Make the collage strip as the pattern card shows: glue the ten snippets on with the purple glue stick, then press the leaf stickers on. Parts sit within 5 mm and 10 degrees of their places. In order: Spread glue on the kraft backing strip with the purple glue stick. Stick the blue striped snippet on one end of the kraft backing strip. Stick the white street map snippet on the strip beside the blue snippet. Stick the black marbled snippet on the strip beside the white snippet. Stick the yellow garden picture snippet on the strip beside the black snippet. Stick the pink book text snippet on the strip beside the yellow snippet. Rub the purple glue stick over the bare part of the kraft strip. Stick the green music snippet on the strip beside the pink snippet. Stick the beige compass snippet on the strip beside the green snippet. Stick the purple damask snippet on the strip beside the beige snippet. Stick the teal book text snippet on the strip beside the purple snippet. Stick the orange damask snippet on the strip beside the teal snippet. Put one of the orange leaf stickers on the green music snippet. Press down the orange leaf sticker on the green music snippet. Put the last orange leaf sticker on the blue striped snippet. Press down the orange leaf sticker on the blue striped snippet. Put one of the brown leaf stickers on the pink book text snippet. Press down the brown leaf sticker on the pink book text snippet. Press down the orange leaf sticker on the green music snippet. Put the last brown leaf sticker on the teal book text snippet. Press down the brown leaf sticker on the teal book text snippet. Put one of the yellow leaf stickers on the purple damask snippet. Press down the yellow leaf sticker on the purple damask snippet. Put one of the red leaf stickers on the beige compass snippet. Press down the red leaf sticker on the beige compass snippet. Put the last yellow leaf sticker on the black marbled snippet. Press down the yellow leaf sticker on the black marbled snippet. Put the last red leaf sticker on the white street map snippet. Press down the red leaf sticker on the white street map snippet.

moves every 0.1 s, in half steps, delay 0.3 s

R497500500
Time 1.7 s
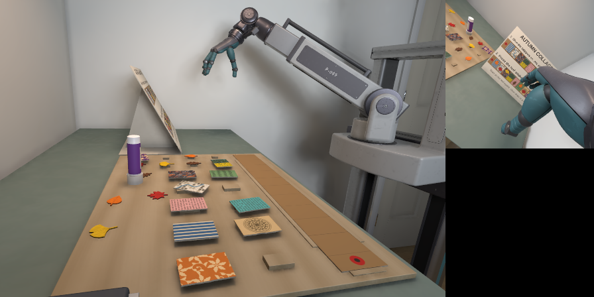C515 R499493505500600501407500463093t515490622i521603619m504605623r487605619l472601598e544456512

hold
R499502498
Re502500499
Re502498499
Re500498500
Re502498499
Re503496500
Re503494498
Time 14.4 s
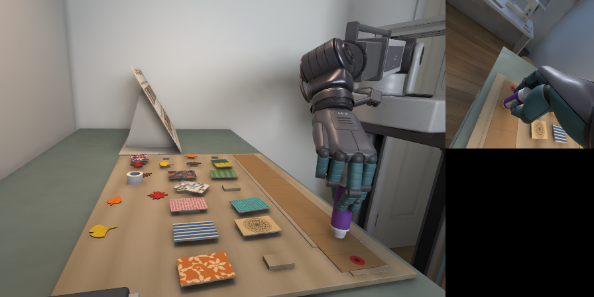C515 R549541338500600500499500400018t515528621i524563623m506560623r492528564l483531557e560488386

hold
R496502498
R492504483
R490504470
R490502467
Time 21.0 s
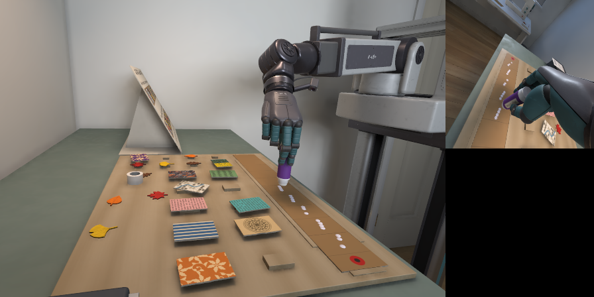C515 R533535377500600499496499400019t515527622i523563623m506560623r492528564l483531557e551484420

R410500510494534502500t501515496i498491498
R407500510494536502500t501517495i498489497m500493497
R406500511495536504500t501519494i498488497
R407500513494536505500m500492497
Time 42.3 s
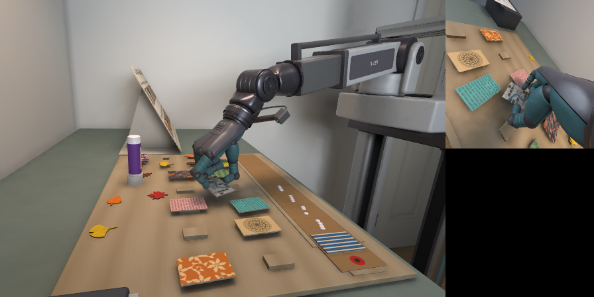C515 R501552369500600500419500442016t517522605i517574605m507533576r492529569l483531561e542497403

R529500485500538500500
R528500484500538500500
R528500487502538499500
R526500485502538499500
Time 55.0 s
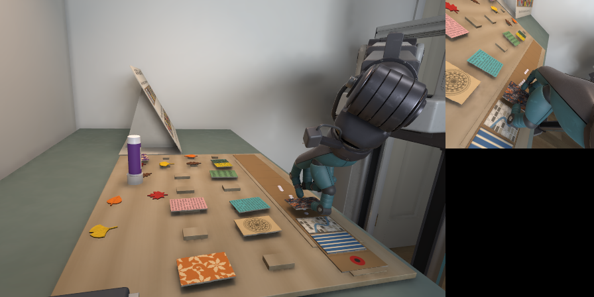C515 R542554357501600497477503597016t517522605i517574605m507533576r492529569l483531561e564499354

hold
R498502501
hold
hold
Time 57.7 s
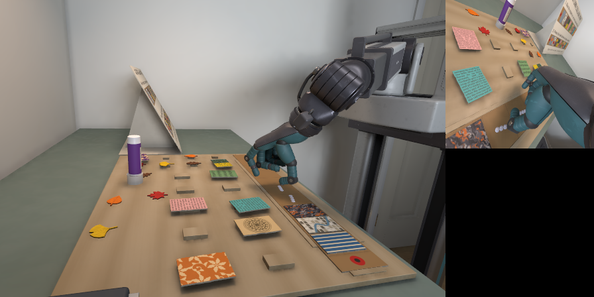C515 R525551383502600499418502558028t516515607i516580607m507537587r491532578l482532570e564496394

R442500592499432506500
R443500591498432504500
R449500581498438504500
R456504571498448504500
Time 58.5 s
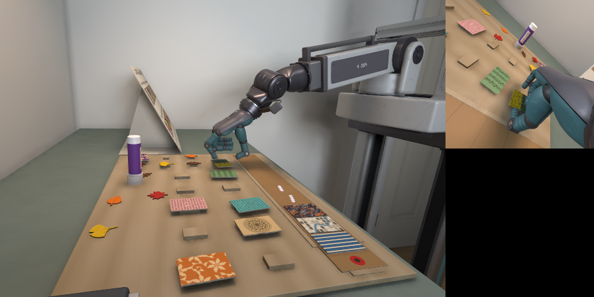C515 R504551417499600500404499472028t516515607i516580607m507537587r491532578l481532570e551497441

R498502501500500500500
hold
R498500501
hold
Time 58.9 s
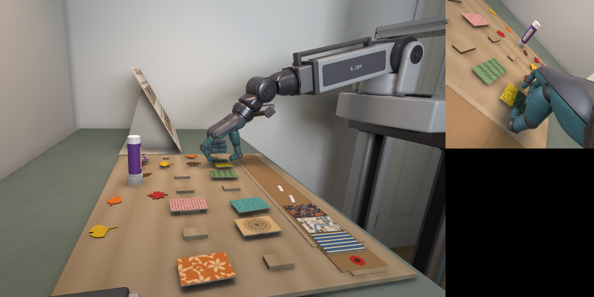C515 R502554420498600500406498466028t516515607i516580607m507537587r491532578l481532570e550499443

hold
hold
hold
R499502498
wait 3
R500506500499502498500
R503510498
R503510498500502500500
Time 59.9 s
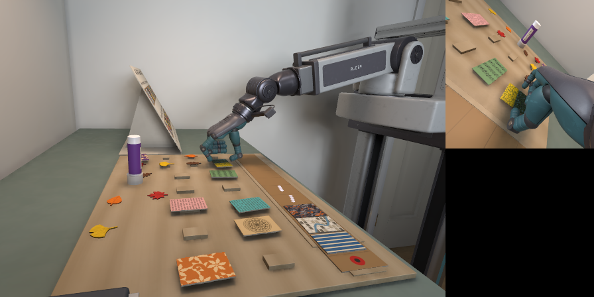C515 R502554420498600500406498466028t516515607i516580607m507537587r491532578l481532570e550499443

R500508500
hold
hold
hold
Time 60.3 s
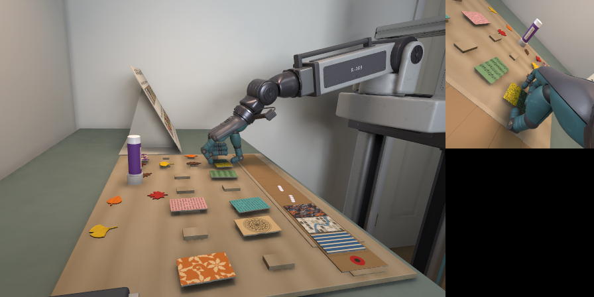C515 R503556419499600499406498467028t516515607i516580607m507537587r491532578l481532570e550500442

Rt501504499i501497498
Rt501505498i501495498
Rt501505498
Rt500504498i500497499
Rt500504498i500495500
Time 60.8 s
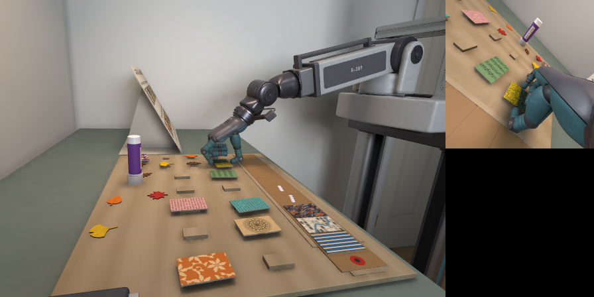C515 R503556419499600499406498467024t516518607i516578606m507537587r491532578l481532570e550501442

Rt500501500
R498502501t500501500i500499500
Rt500503500i500498499m500498496r500499496l501500498
Rl502499496
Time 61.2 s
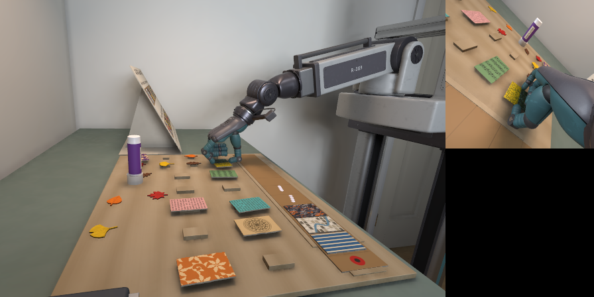C515 R503556419498600499406498467018t516522605i517574606m507537587r491532578l481532570e550500442

Rt500504499i500497499m500498496r500499496
Rm500498496r500499496l501499496
Rm500498496r500499496l501500497
Rm500499496r500499496l501500497
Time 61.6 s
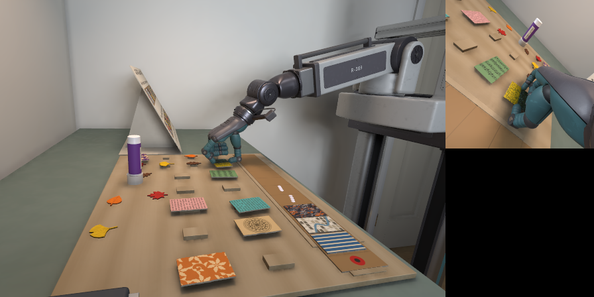C515 R503556419498600499406498467017t516522605i517574605m507535583r491531575l483531567e550501442

Rm500499497r500499496l501500498
hold
Rm500500497r500500497l501500499
hold
hold
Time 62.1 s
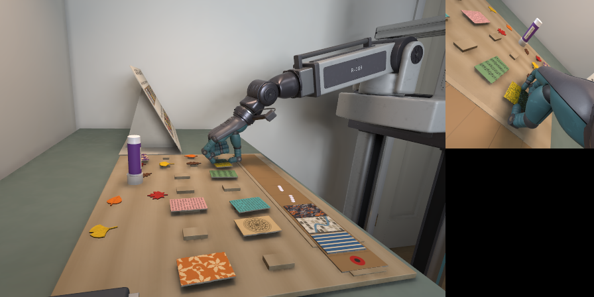C515 R503556419498600499406498467016t516522605i517574605m507533577r492529570l483531561e550501442

R502486496500496500500
R504474489500492500500
R515474476500480500500
R523484465500468500500
R529492458499462498500
R529498455499462498500
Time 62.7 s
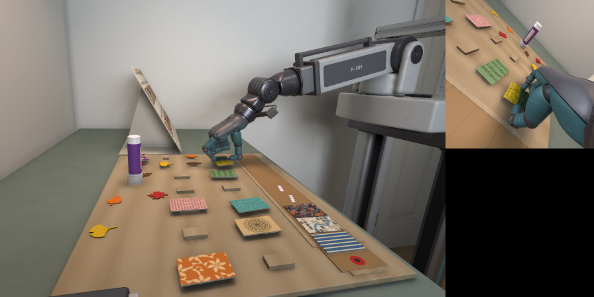C515 R504553418498600500407498463016t516522605i517574605m507533576r492529569l483531561e551497442

R529500455497462500500
R529500455497462500500
R530500457497462500500
R530502457499462498500
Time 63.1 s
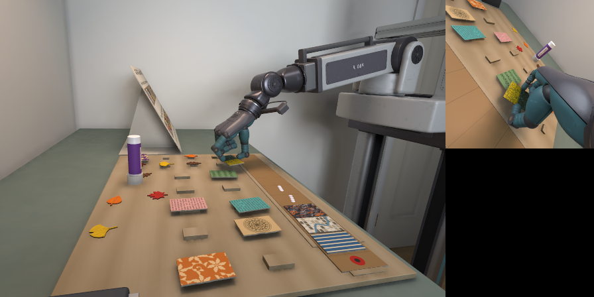C515 R510551409498600500420498440016t516522605i517574605m507533576r492529569l483531561e553497439

R529502455499462498500
R527500457499460498500
R527500457497460500500
R529500455497462500500
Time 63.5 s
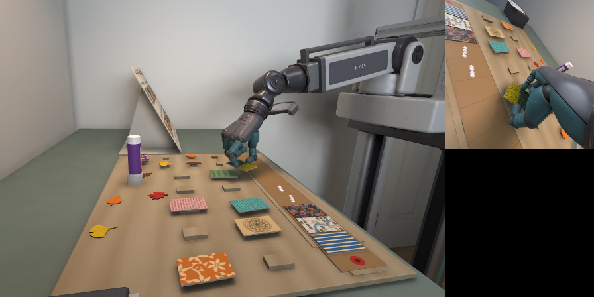C515 R516551401498600499436498423016t516522605i517574605m507533576r492529569l483531561e553497437

R530500457499462498500
R530500457499462498500
R530500457497462500500
R529500455497462500500
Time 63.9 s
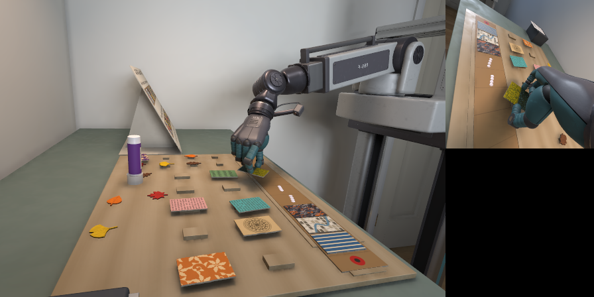C515 R523551391499600498463498407016t516522605i517574605m507533576r492529569l483531561e551497431

R527500457499462498500
R527502457499462498500
R529502458499462498500
R529502458499462498500
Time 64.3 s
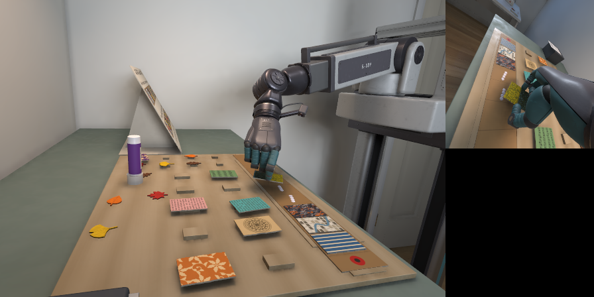C515 R530551382499600497489497401016t516522605i517574605m507533576r492529569l483531561e549497423

R525506463499468498500
R518510474499476498500
R509508486499486498500
hold
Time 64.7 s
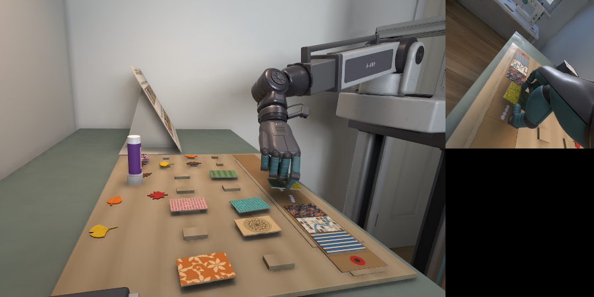C515 R536552373500600497516497401016t516522605i517574605m507533576r492529569l483531561e547498415

hold
hold
hold
hold
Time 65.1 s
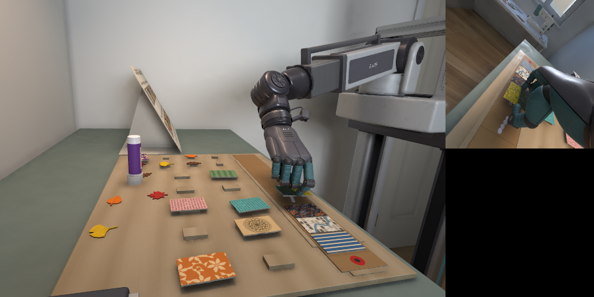C515 R538553370501600497525497403016t516522605i517574605m507533576r492529569l483531561e546499412

hold
R497500502
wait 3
R498508504
R499516506500498500500
R500518503
R498512501
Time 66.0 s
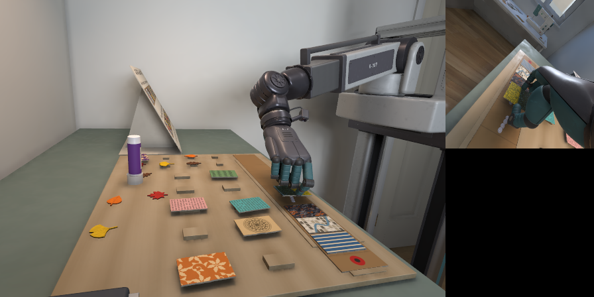C515 R538554370501600497524496403016t516522605i517574605m507533576r492529569l483531561e546500413

R498506501
hold
hold
hold
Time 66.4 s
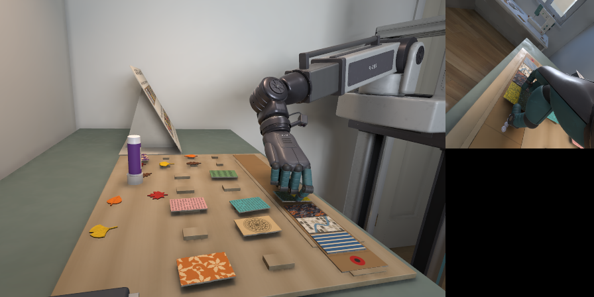C515 R538557371501600497525497403016t516522605i517574605m507533576r492529569l483531561e546502413

Rt500502499i500498500
Rt501500500i500499500r500499500l501500500
Rt500499500i500501500r500500499l501500500
Rt500499501r500501500l500500501
Rt499498501i500502500r500501500l500500501
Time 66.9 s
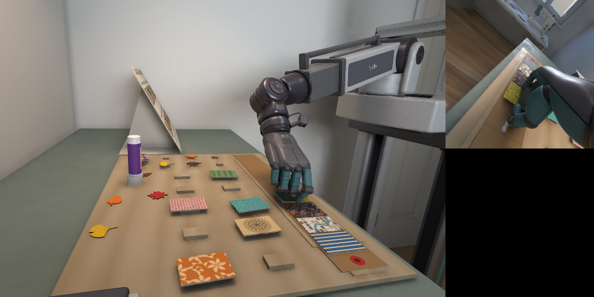C515 R538557371501600497525497403016t517522605i517574606m507533576r492529569l483531561e546502413

Rt499496502i499504500m500501505r500501503l500500502
Rt499494502i499505502m500502508r500500505l499501504
Rm500503508l499501505
Rm499502506r499501505l500501506
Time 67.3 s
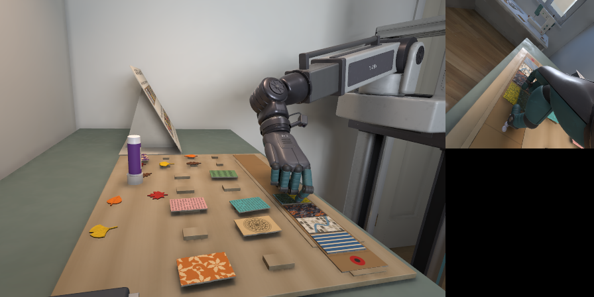C515 R538557371501600497525497403020t516520606i516576605m507533576r492530570l483531562e546502413

Rt500498500l500501506
R496492501m500501502l500501504
R493476500
R475468497
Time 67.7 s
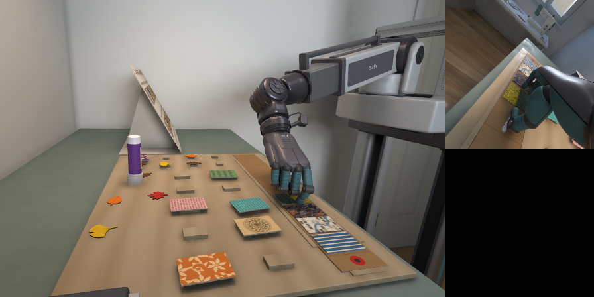C515 R538557371501600497525497403027t516516607i516580607m506536585r491531577l482532568e546502413

R448474487m500500501
R421486479
R402494474
R392500474501498502500
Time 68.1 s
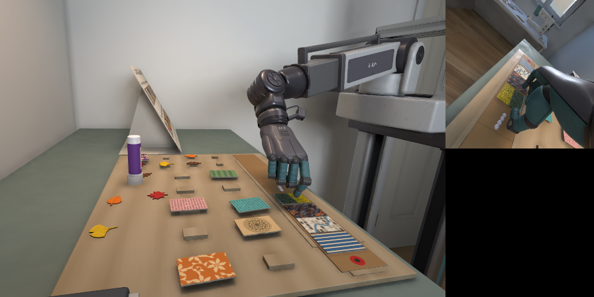C515 R533551369501600497525497403029t516515607i516580607m506536586r491531578l482532570e541498411

R389502473
R391500472501500502500
R394500473
R403500475501500502500
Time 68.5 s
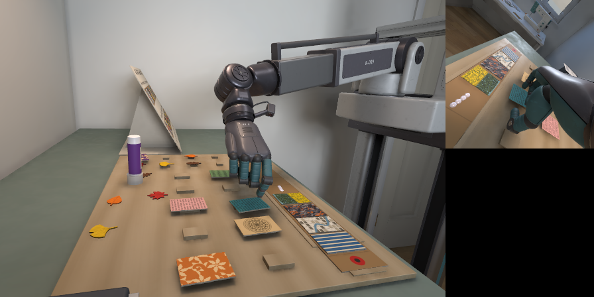C515 R512551363501600498526497404028t516515607i516580607m506536587r491531578l482532570e521498404

R417502480
R436510486
R458520491
R479520496
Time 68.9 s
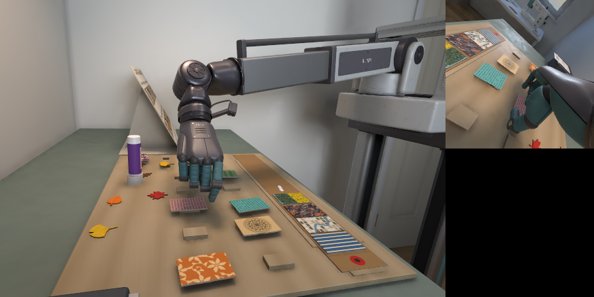C515 R492551358501600499527499404028t516515607i516580607m506536587r491531578l482532570e501498397

hold
hold
hold
hold
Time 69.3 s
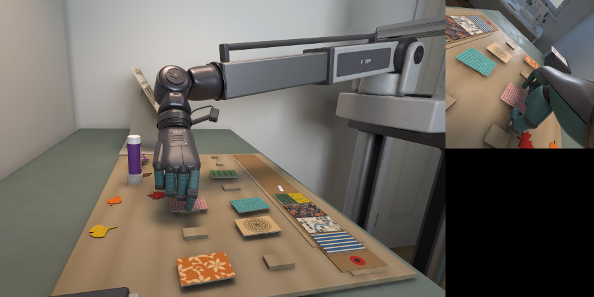C515 R486554356501600499526499404028t516515607i516580607m506536587r491531578l482532570e496501396

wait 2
R500506503500498500500t500502499i500498498
R501512504t501505498i501495498
R500510503t501505498
Rt501504498i501496499
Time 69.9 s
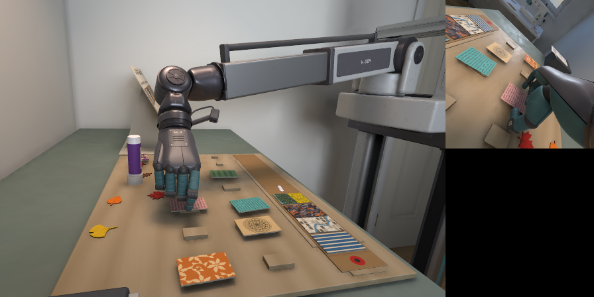C515 R487554356500600499526499404028t516515607i516580607m506536587r491531578l482532570e496501396

Rt500504499i500495500
Rt500504499i500495500
Rt499500500i501495500
Ri500499500
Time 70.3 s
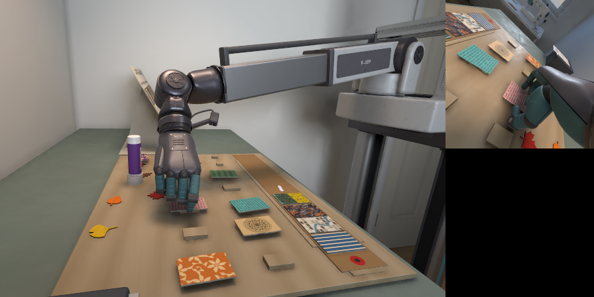C515 R487556356500600499527499404020t517521605i517575605m506536587r491531578l482532570e496503396

Rt500503499i500497498m500500498r500500498l501500500
Rt501504499i501496498m500498496r500499496l501499497
Ri501496499m500498496l501499496
Rm500498496r500499496l501499496
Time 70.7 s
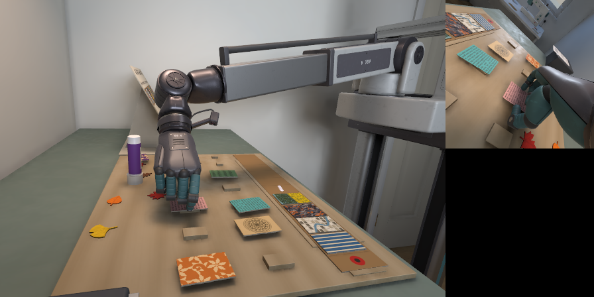C515 R487556356500600499527499404019t516521605i517573606m506536587r491531578l482532570e496503396

R500498503m500498496r500499496l501500496
R505486504m500498496r500499496
R514474509m500499496r500499496l501500497
R536474521r500499496
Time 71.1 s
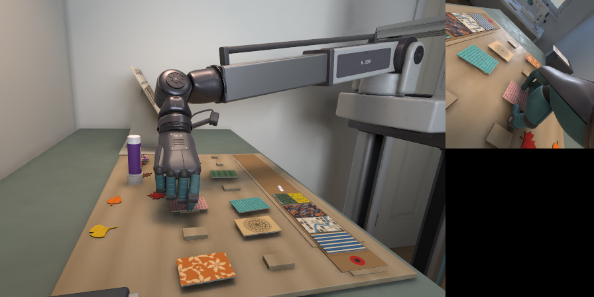C515 R487556356500600499527499404017t517521605i517573605m506534582r491530574l483531565e496503396

R558486534499502498500
R580494542m500500498r500500497
R592498548499502498500
R597498552
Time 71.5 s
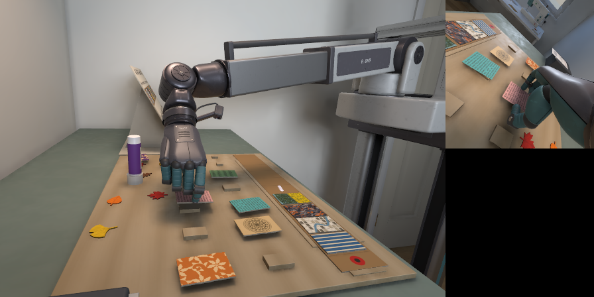C515 R492552359500600499527499404017t517521605i517573606m506533578r491529570l483531561e503499400

R597498552499502498500
R594498552
R590500550499502498500
R579500541
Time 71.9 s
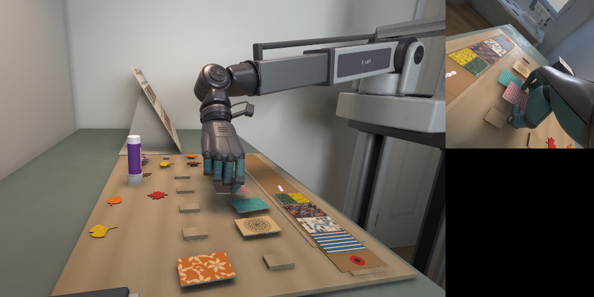C515 R508552368500600498526498403017t517521605i517573606m507533576r492529569l483531561e518498408

R567502535
R548508527502500499500
R530512517
R513510508
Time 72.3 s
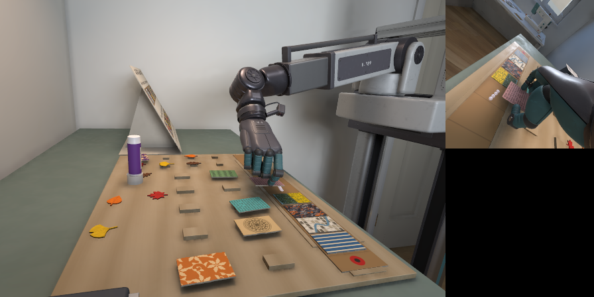C515 R529551379500600496524496403017t517521605i517573606m507533576r492529569l483531561e540498421

R502504503
hold
hold
hold
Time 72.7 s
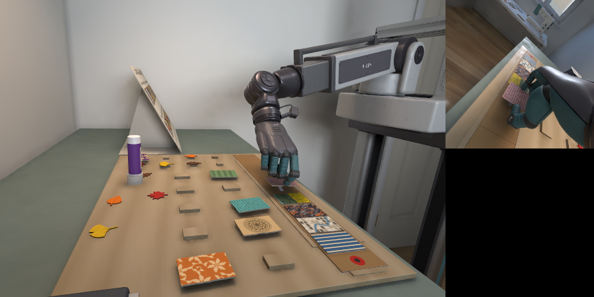C515 R535553382501600497524497403017t517521605i517573606m507533576r492529569l483531561e545499423

R500508500
R500516500499496498500
R499516498
R497512500500498500500
hold
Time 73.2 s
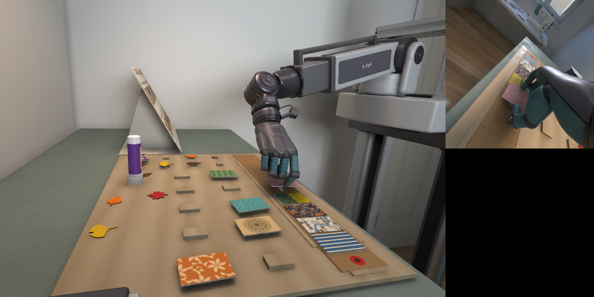C515 R535554382501600497524497403017t517521605i517573606m507533576r492529569l483531561e544501422

hold
hold
Rt500502499i500498499r500500499
Rt499500500i499500500r500500501
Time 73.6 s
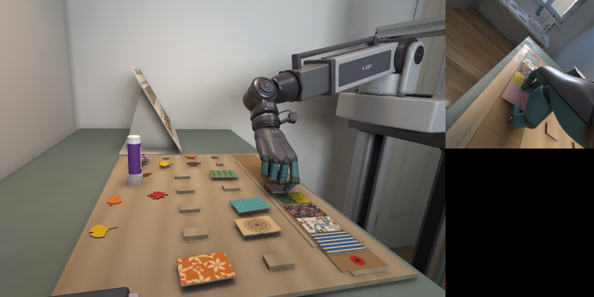C515 R535557381501600497526497403017t517521605i517573606m507533576r492529569l483531561e544502422

Rt500499500i500501500r499500500
Rt500499501r500500499
Rt500498501i500502500m500500501r500500499
Rt499495502i499505500m500501505r500501503l500500502
Ri499506500m500502508r500502505l499501505
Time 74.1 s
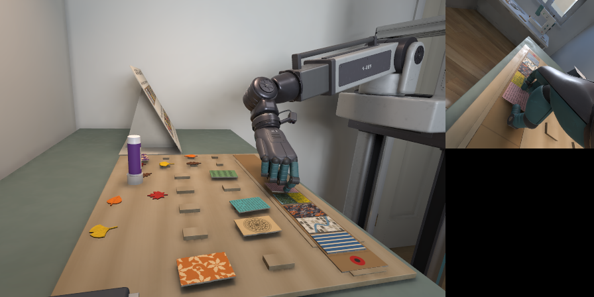C515 R535557381501600497526497403017t517521605i517574606m507533576r491529570l483531561e544502422

Ri499504501m500503508
Rr500501503l500501504
Rm500502503r500500503l500501505
R498492501r500500502l500501502
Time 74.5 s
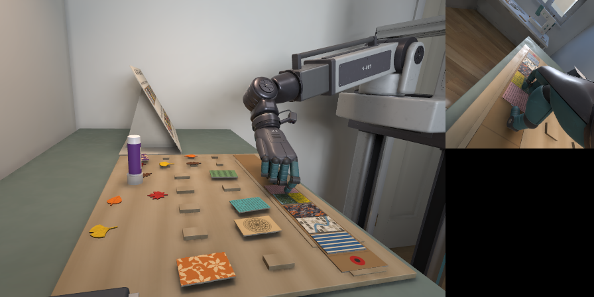C515 R535557381501600497526497403025t516516607i516579606m507534582r492530573l482531564e544502422

R498476501r500500502l500501502
R498458501l500500502
R498446501
R498456501
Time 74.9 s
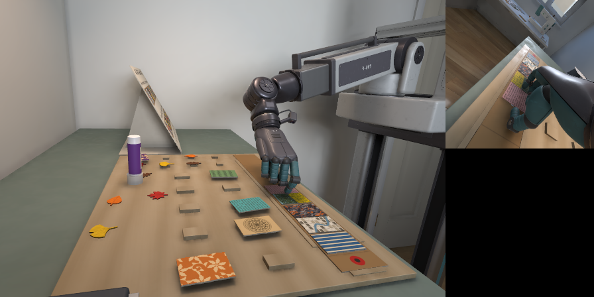C515 R535555381501600497526497403027t516516607i516580607m507536586r492531577l482532568e544500422

R498478501
Rm500500501
hold
hold
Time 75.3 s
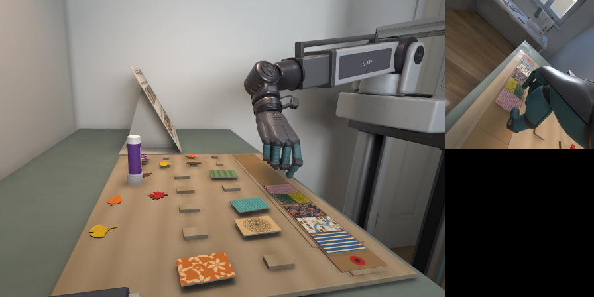C515 R535547382501600497526497403027t516516607i516580607m507537586r492531578l482532570e544494422

Ri500501501
Rt501496506i501507508m499506511
Rt502488511i502515512m498520527
Rt500480513i506520510m499547533
Rt497479509i506513506m501556524
Rt499487504i505505502m502547510
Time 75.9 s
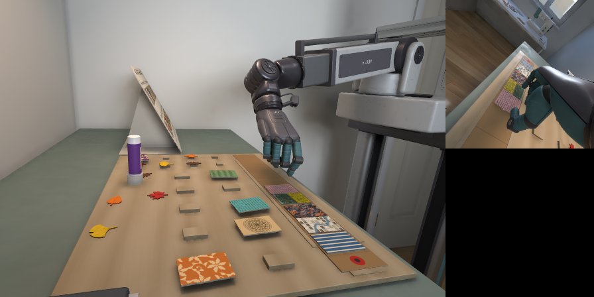C515 R535546382501600497526497403033t517514611i516584612m506539593r492531578l482532570e544493422

Rt501493501i503503500m501527501
Rt500498500
Ri501503499
Rt498504499i500496501m500496499
